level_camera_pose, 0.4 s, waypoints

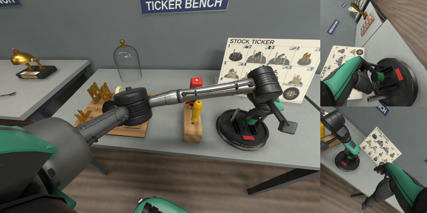R 472 183 97, 0 100 0, 6 0 100, 96, tips 15 -12 123, 21 106 124, 4 106 125, -13 107 122, -28 104 102. L 332 366 286, -3 96 29, -99 0 -12, 13, tips 14 -26 124, 15 -62 125, 7 -45 63, -10 -43 56, -22 -42 51. Base. Head 24 38. Camera 1281, -4 72 70, 100 6 0
R618546274500600500506500600096t500500500i500500500m500500500r500500500l500500500 L583591321497596529401500488013t500500500i500500500m500500500r500500500l500500500 B500500500 E500500

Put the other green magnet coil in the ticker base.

L583594321497596529401500488001t501482495i503518493l501501501
